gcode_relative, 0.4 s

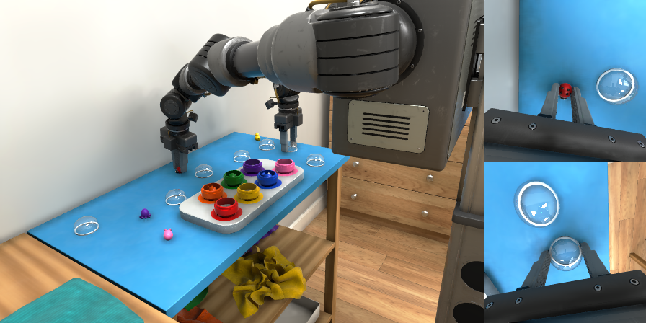R 482 -326 15, 0 0 -100, 0 -100 0, 53. L 688 -8 21, 15 -7 -99, -98 8 -16, 21. Base. Camera -100 757 475, 54 -75 -39, -82 -56 -6

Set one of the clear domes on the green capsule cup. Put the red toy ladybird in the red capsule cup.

T1 G91 G1 X-0.9 Y13.6 Z14.9 A0.0 B0.0 C0.0 S50.1
T2 G91 G1 X-10.6 Y5.7 Z17.2 A0.0 B0.0 C1.0 S19.5
